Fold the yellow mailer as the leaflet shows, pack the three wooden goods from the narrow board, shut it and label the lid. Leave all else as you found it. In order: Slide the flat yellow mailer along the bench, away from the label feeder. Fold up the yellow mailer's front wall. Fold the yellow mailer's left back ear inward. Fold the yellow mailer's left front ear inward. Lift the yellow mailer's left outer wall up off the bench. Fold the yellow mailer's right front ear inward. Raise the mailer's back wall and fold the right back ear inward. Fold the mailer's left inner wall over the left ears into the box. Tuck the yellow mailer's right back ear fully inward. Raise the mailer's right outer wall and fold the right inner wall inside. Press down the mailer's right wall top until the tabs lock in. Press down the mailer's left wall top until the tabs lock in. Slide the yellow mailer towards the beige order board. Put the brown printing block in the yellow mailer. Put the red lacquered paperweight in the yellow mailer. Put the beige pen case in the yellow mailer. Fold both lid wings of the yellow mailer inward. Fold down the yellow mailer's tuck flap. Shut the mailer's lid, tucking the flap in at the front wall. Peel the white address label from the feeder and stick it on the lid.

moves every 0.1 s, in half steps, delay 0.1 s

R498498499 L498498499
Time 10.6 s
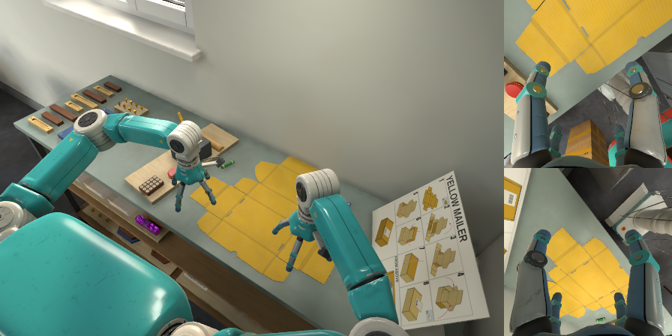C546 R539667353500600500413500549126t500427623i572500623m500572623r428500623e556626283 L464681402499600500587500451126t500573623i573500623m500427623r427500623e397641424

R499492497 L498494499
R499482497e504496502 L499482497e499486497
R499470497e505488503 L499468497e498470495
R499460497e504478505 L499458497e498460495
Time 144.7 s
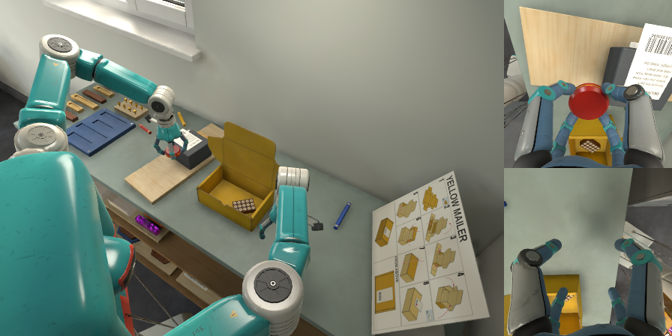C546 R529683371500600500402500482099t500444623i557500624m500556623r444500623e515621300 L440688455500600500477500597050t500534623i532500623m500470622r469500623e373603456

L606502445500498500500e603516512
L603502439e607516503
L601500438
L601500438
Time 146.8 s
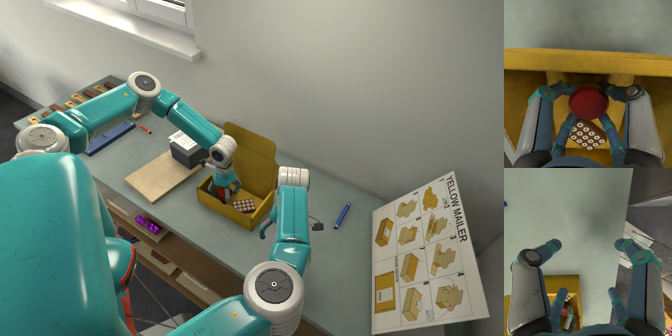C546 R530684371500600500402500482099t500444623i557500624m500556623r444500623e515622300 L485716429499600500475500597050t500534623i532500623m500470622r469500623e426626450

Li474502489m502519493r525502489
Li474502489m502519493r525502489
Li474502489m502519493r525502489
Li474503489m502519493r525503489
Lt500492498i486501496m501510497r513501496
Lt500500501i499500500m500501500r501500500
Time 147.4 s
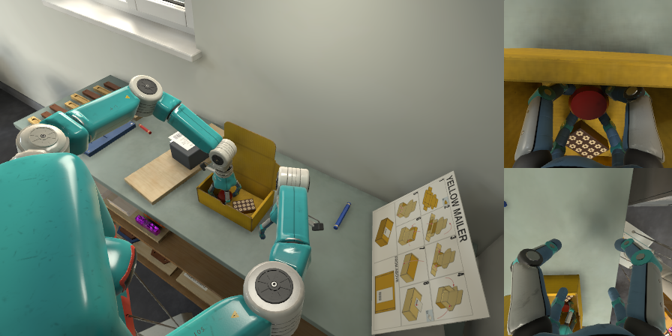C546 R530684371500600500402500482099t500444623i557500624m500556623r444500623e515622300 L485719429500600500475500597052t500535623i533500623m500470623r469500623e426628450

Lt500501500i501500500m500499500r499500500
Lt500502500i502500500m500497500r498500500
Lt500503500i503500500m500497500r497500500
Lt500508500i508500500m500490500r490500500
Lt500508500i509500500m500489500r489500500
Lt500505500i507500500r492500500
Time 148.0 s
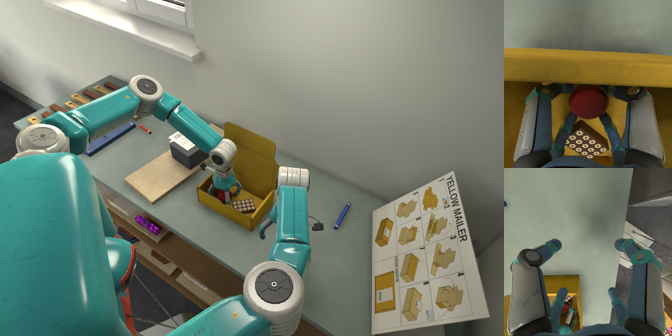C546 R530684371500600500402500482099t500444623i557500624m500556623r444500623e515622300 L485719429500600500475500597060t500539623i537500623m500466623r465500623e426628450

Lt500501500
hold
L498480499
L498448499
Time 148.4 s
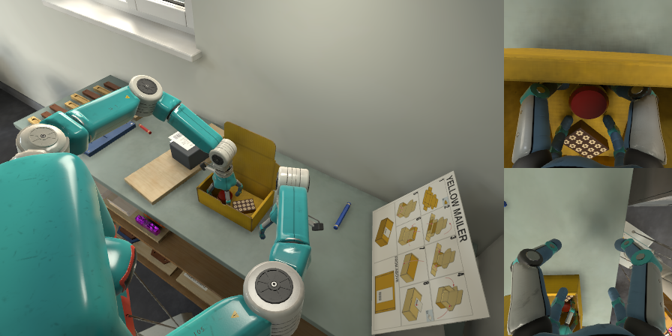C546 R530684371500600500402500482099t500444623i557500624m500556623r444500623e515622300 L485719429500600500475500597073t500544623i543500623m500457623r457500623e426628450

L497412501
L495384502e477430513
L475386514500502500500
L439410533
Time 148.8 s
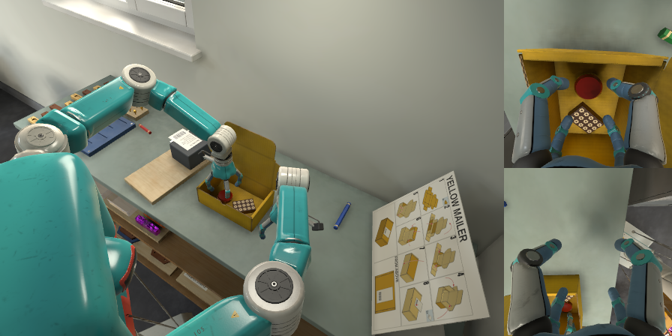C546 R530684371500600500402500482099t500444623i557500624m500556623r444500623e515622300 L485702429500600500475500597073t500544623i543500623m500457623r457500623e422618452

L408446553500504500500
L394474564500504500500
L387490564500504500500
L386494566500506500500
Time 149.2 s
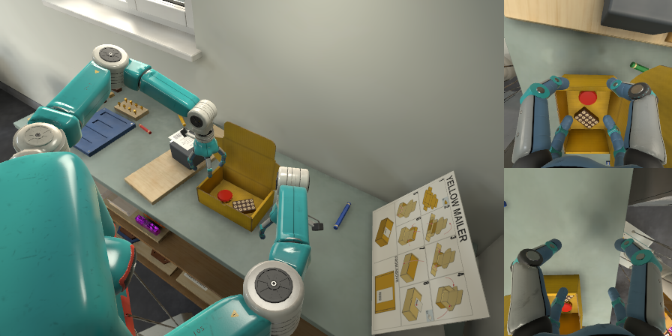C546 R529684371500600500402500482099t500444623i557500624m500556623r444500623e515622300 L468689440500600500477500597073t500544623i543500623m500457623r457500623e402609457

L391494573499506502500e394474496
L399496580499506502500
L438496591500506500500
L495496608500506500500
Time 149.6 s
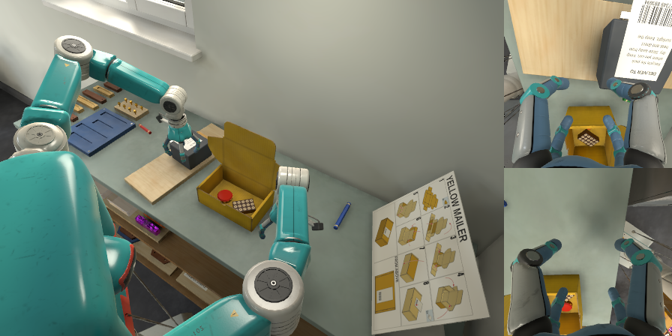C546 R529683371500600500402500482099t500444623i557500624m500556623r444500623e515621300 L444688456500600500481500598073t500544623i543500623m500457623r457500623e379604457

L540496616502508501500
L562498614502508501500
L564500605500508500500
L558506595500506500500e595534501
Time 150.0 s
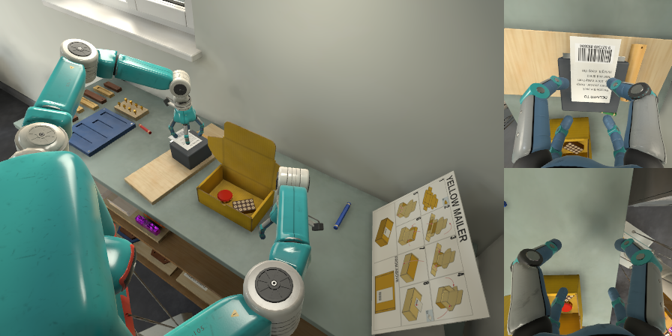C546 R530684371500600500402500482099t500444623i557500624m500556623r444500623e515621300 L450688480500600500486500599073t500544623i543500623m500457623r457500623e386607458

L553512587502506501500
L548514575503506499500
L536518560503504499500
L518512534
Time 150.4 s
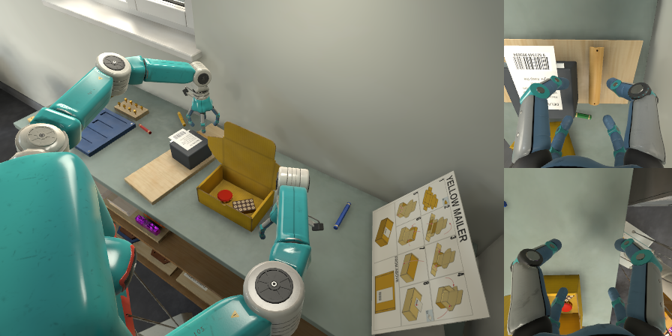C546 R530684371500600500402500482099t500444623i557500624m500556623r444500623e515621300 L462691499500600499491501600073t500544623i543500623m500457623r457500623e407617457

hold
hold
hold
L501512498t500504500i504500500m500496501r496500500
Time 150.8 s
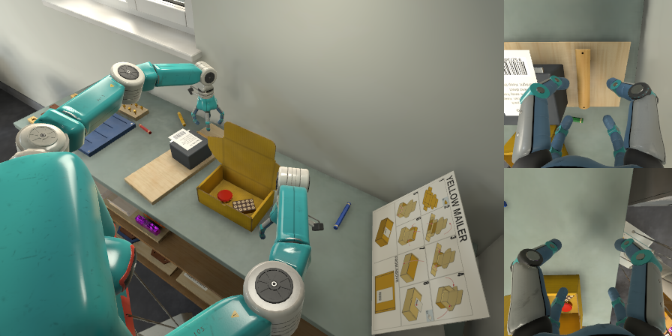C546 R530683371500600500402500482099t500444623i557500624m500556623r444500623e515621300 L464693504500600500492500600073t500544623i543500623m500457623r457500623e413621455

L503532495t500512500i512500500m500487501r487500500
L502548492t500513500i513500500m500487500r487500500
L502556492500502500500
L502562492
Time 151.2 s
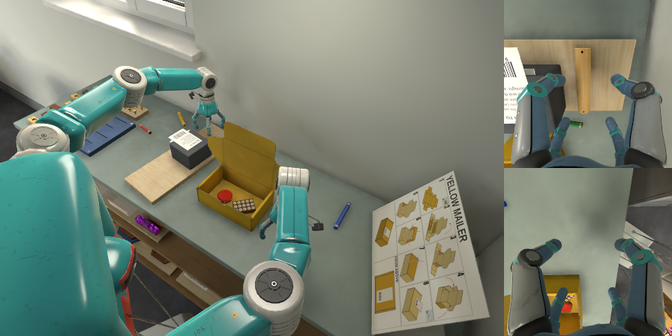C546 R530684371500600500402500482099t500444623i557500624m500556623r444500623e515621300 L465699503500600500492500600092t500553624i552500624m500448624r448500624e415625455

L503562495
L502550496
L499536497
L498518499
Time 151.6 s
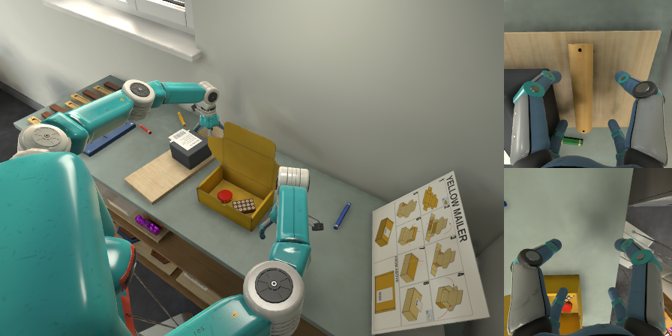C546 R530684371500600500402500482099t500444623i557500624m500556623r444500623e515622300 L466713502500600500493500600100t500557623i557500623m500444623r444500623e419634452

hold
L498496499
hold
hold
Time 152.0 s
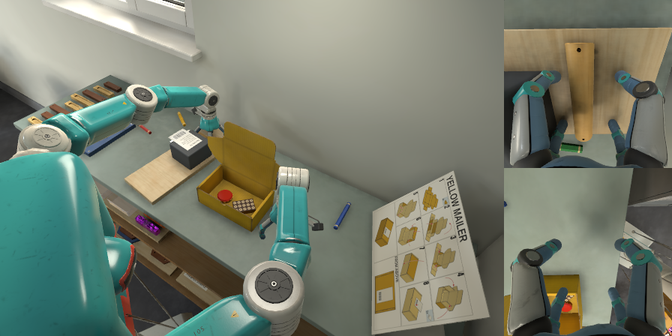C546 R530684371500600500402500482099t500444623i557500624m500556623r444500623e515621300 L466715502500600500493500600100t500557623i557500623m500443623r444500623e420636451

Lt500494500i496500500m500505500r504500500
Lt500487500i488500500m500513500r511500500
Lr511500500
Li488500500m500513500r511500500
